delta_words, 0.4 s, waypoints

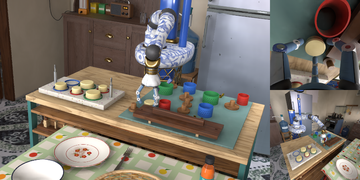R 114 662 1491, 2 100 -3, -56 -2 -83, 72, tips 0 -44 146, 38 22 146, -39 22 147. Base. Camera 698, 2 38 93, 100 -6 0

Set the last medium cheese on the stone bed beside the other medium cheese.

R right 0 close 15t500508500i493496500m508496500 B500500500
